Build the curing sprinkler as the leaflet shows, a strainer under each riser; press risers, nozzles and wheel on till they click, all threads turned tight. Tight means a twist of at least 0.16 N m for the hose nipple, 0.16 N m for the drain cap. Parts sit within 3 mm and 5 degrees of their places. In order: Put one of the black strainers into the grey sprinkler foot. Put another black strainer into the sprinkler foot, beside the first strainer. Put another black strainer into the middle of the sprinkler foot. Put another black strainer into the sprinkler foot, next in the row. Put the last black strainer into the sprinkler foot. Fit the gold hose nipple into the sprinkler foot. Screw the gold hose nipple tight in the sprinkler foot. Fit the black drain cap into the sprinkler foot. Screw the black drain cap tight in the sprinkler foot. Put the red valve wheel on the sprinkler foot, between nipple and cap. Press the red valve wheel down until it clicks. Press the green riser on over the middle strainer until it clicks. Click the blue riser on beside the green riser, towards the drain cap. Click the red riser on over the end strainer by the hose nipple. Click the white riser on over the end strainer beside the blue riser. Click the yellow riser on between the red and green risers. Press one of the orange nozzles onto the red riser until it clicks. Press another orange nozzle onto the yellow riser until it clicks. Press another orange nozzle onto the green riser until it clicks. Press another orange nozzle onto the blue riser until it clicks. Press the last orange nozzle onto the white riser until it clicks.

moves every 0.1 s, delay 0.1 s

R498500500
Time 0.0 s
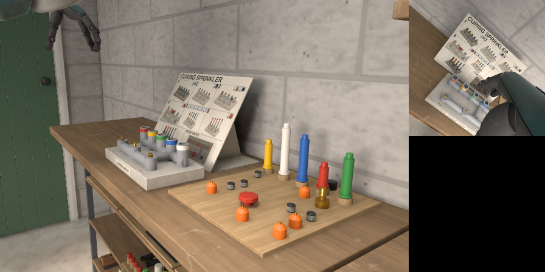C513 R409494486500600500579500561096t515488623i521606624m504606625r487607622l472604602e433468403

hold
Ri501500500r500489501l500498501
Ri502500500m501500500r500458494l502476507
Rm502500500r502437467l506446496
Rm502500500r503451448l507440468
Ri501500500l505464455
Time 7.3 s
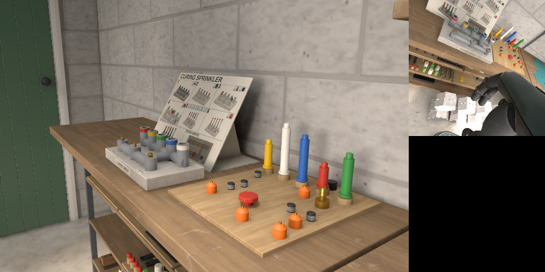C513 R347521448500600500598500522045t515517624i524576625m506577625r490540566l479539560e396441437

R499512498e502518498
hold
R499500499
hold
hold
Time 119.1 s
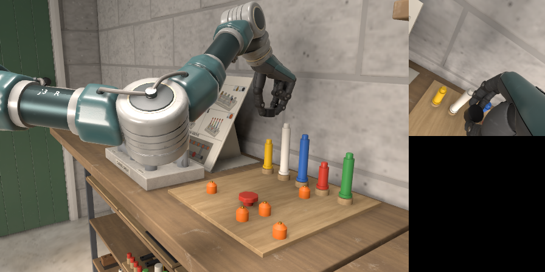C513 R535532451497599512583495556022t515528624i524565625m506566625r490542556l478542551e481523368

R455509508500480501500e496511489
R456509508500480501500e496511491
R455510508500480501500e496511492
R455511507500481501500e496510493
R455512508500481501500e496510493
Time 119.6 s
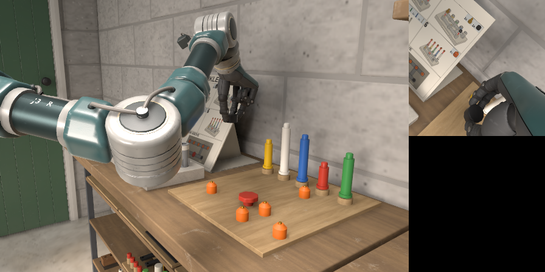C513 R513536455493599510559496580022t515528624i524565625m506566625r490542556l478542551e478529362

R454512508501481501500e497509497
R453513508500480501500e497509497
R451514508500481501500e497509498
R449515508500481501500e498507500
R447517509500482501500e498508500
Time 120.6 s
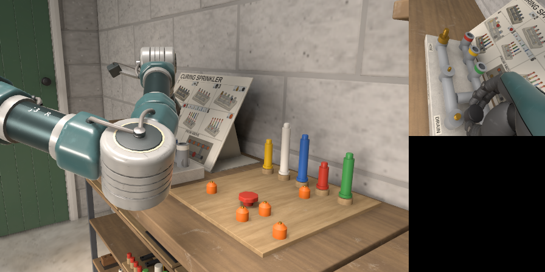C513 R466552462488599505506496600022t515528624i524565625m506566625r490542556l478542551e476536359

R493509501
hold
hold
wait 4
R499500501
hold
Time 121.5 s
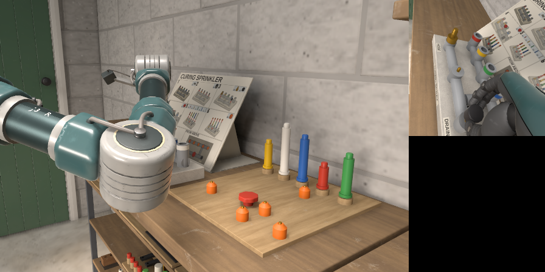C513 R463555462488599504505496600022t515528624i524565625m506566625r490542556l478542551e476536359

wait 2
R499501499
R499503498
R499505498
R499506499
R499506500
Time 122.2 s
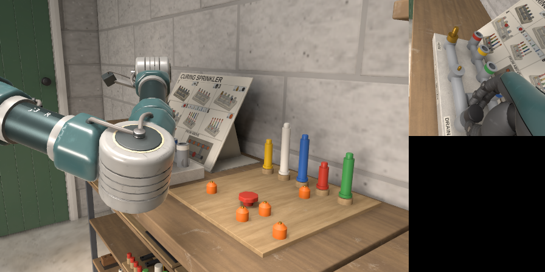C513 R463557462488599504505496600022t515528624i524565625m506566625r490542556l478542551e475537358

R499506500
R499504500
hold
hold
hold
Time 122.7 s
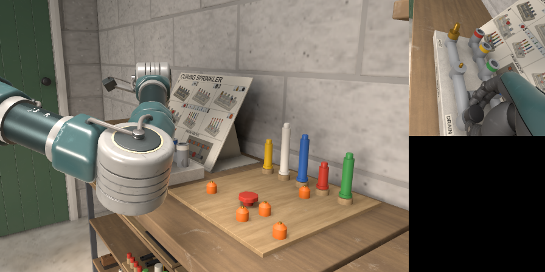C513 R463559462488599504505496600022t515529624i524565625m506566625r490542556l478542551e475537357

R498500500501510500500t501511498i499494498m500494499r500501500e499501499
R498500500500522500500i499493498e499502498
R497500500500536500500t501512497e501499502
R498500500499545500500t503512497m499493498e505496513
R498500500500551500500
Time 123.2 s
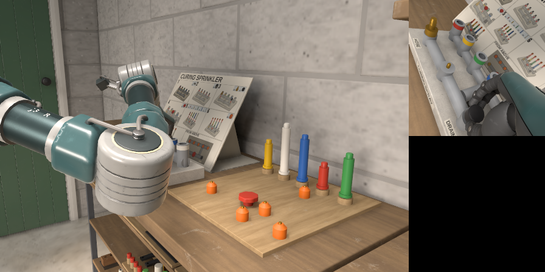C513 R463559462490599509539496592022t514529624i524564625m507567625r490543556l478542551e475537357

R498500500500554499500e513487540
R498500499500555499500
R498499499499553499500e514463558
R498499499499542499500e511459547
R498500499499528499500
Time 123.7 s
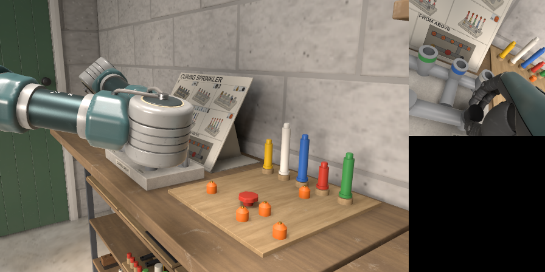C513 R463559462501599514597496525021t516529624i524565625m506566625r490543556l478542551e481528376

R499499499500520500500e501484523
R499499499500517501500
R498500499499517500500e501485518
R498500499499517500500
R499499499500517500500t500511497
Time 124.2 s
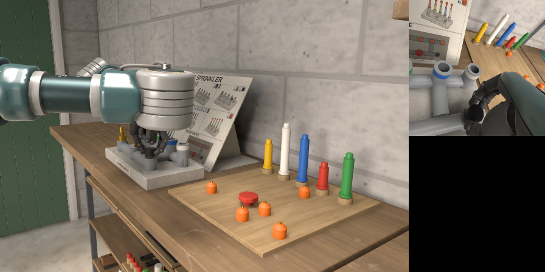C513 R463559463505599512600496491021t516529624i524565625m506566625r490543556l478542551e482518390

R499499499500516500500
R499499498500516500500
R499499498500516500500e496474513
R499499498500516500500e496475512
R498499498500515500500e495478513
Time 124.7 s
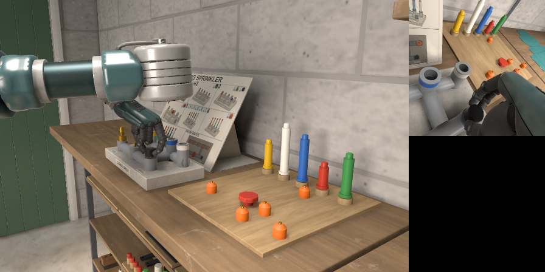C513 R463560463508599511593497463021t516529624i524565625m506566625r490543556l478542551e481508398

R498499499500515500500e495484513
R498499499500518500500e495484513
R498499499500521500500e493484516
R498499499500522500500e493485515
R498499499500522501500e493488514
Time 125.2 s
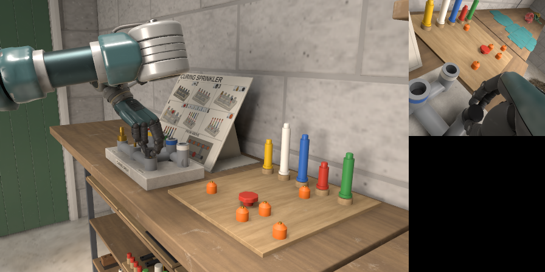C513 R463560463511599507577496436021t516529624i524565625m506566625r490543556l478542551e478499405

R498499499500525501500e494490512
R499499499500535501500e491484515
R499499499500546500500t498511497e484470520
R499499499500552500500e478460522
R498499499500554500500e474458521
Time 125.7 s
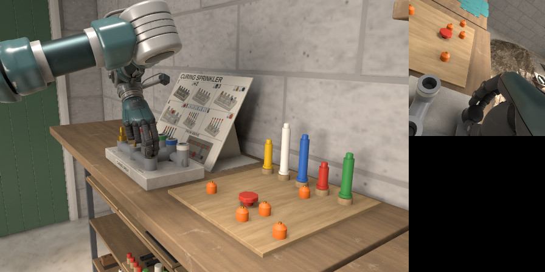C513 R463560462513599499526496404021t516529624i524564625m506565625r490543556l478542551e473490413

R499499500501555501500e479469515
R499498500501555500500
R500498500502554500500
R500499500502554501500
R500498500501554501500
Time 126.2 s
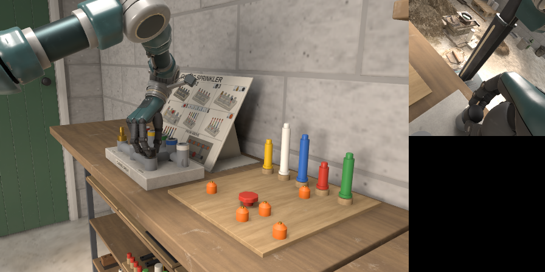C513 R464560462508599490445496417021t516528624i524564625m506565625r490543556l478542551e467479417

R500498500501554500500
R500498500501555500500
R500498500502553500500
R500498500501544500500
R500498500501533500500
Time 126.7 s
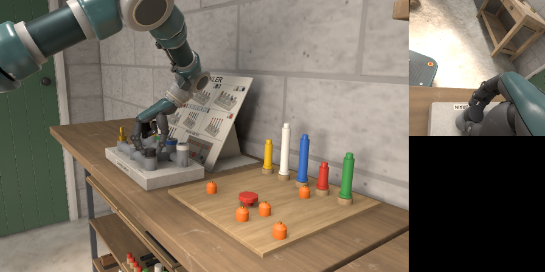C513 R463560462496599488400496503022t515528624i524564625m506565625r490543556l478542551e469474405

R500498500501519500500
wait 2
R500498501t500510498i499496499m501496499
Rt500503499i500498499m500499499
R500499501t500499500i500501500m500501500
Rt500499500i500501500m499501500
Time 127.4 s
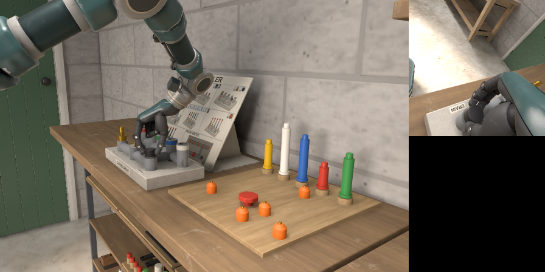C513 R463560462493599489403496526023t515527624i524564625m506565625r490543556l478542551e469470400

Rt499499500i500502500m500502500
Rt499498500i500502500m500503500
Rt499495500i500506500m500506500r500499501l500499501
Rt500494500i499507500m500506500r500498504l500500503
Rt500496500r500499503l500499504
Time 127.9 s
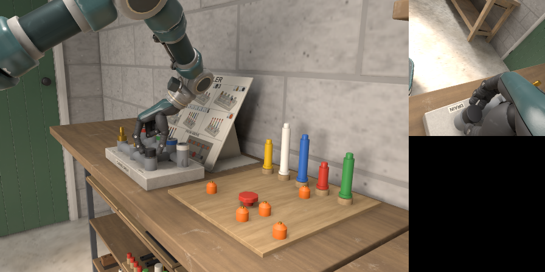C513 R463560463493599490403496526031t514523624i524568625m506570625r490543557l478542551e469470400

Rt501499500r500499506l501498505
Ri500501500r500499505
Rr500499505
R499499499501498500500m501500500r500500502l500500502
R499499499503489500500r500500502
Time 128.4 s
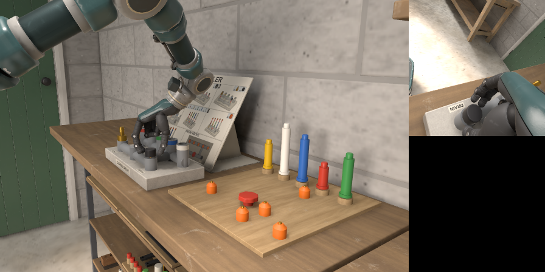C513 R464560463493599490403496526039t515520624i523574625m506574625r490540564l478540557e469470400

R499499499504478500500r500500501
R498499499505464500500l501499501
R498500499505453500500
R498501499505447500500
R498501498505446500500
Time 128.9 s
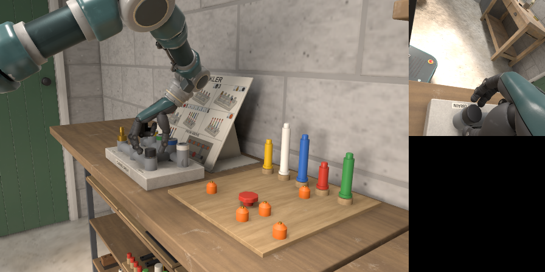C513 R463560463496600495402495479039t515520624i523574625m507574625r490540566l479539559e471476404

R498500498504446500500
R498500498504447499500e497508517
R498500498502447499500
R498499498501446499500
R499499499500446499500e488486512
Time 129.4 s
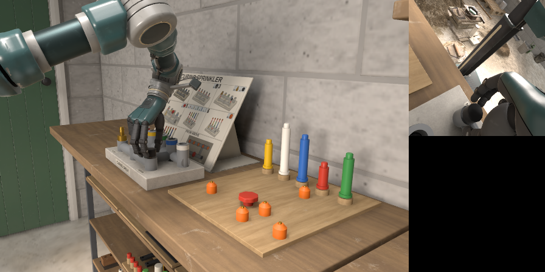C513 R463560463499600501460500408039t515520624i523574625m507574625r490540566l479539559e470481412

R499499499500446499500e486479508
R499499498500446499500
R499499498500446500500
R500499498500447500500
R499499499500447500500
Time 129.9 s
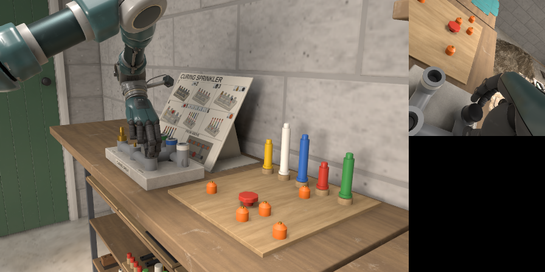C513 R463560463500600501551501414039t515520624i523574625m507574625r490540566l479539559e466474414

R499499499500446499500
R499499499500446499500
R499499498500447499500
R500498498500447500500
R500498498500446500500
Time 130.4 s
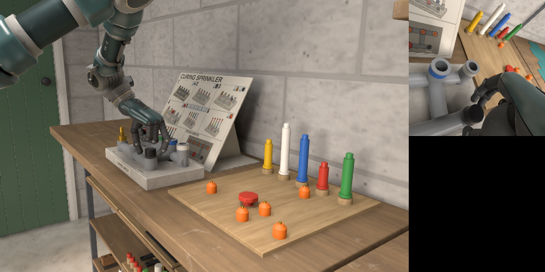C513 R463560463500600500600500491039t515520624i523574625m507574625r490540566l479539559e466466401

R500499499501446500500
R499499498501446500500
R500499498500447500500
R500499499500451499500e489486478
R501499500501456499500
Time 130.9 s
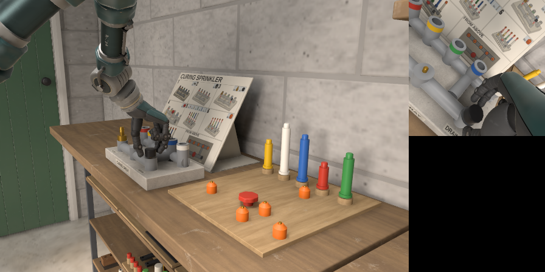C513 R463560462500600500565500576039t515520624i523574625m507574625r490540566l479539559e463459380

R501499500501461500500e476473517
R500498500501467500500
R499499501500476500500
R500500501500488501500
hold
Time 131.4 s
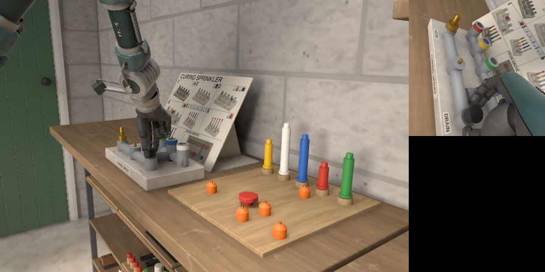C513 R463560462501600501506499600039t515520624i523574625m507574625r490540566l479539559e453449386

R500499499
hold
hold
hold
Rt500505500i500495500m500495500
Rt500511500i500490500m500489500
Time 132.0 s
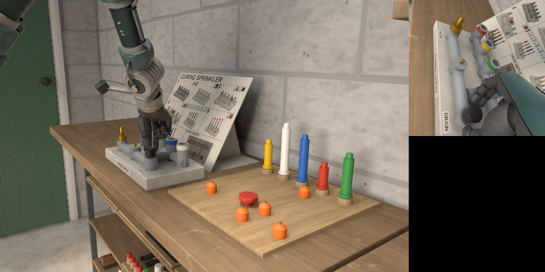C513 R463560462500600500504500600039t515520624i523574625m507574625r490540566l479539559e452448387

Rt500503500i500499500m500499500
Rt500508498i500497499m499497499r500500498l500500499
Rt501512497i500496499m499496498r500500497l500500497
Rt501513497i499494499m500494498r500500497l501500497
Rt501512497r500500497l501501497
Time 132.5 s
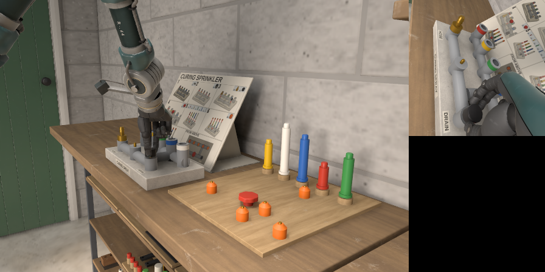C513 R463560462500600500504500600024t515528624i524567625m506566625r490540564l479539558e452448387

Rt501513497i499494499m500494499r500500497
R499499500500505499500r500500497l500500498
R499499500500515499500r500500497l500500498
R499499500500527500500t502514496l500500498e521519474
R499500500501538500500i500496499m500496498r500501497l500501498e527527476
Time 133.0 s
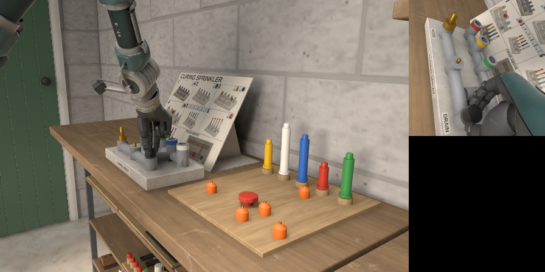C513 R463560462500600500517500599022t514528624i523565625m506565625r490540559l479540554e454449384

R499500500500545500500
R499500500500550500500
R499500501500553500500i499495498m500495498r500501499l500501499
R499501501500555499500
R499501500500555499500
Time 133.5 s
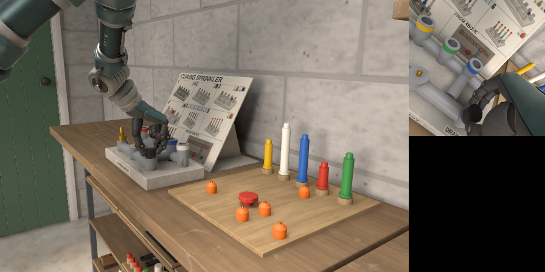C513 R463560462500600501584500555022t515528624i524566625m506565625r490541557l478541552e464460383

R500501500500555500500i499495499r499501499
R500501500500555500500
R500501500499555500500e502519540
R500501500499555500500e498515537
R500501500500555500500
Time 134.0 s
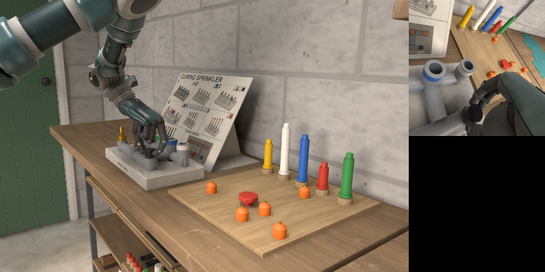C513 R463560462500600501593500464022t514528624i523566625m506565625r490542556l478541551e467470404

R500501499500555500500
R500501499500555500500
R500501499500555501500e502515513
R500501498500555501500
R500501498500555500500
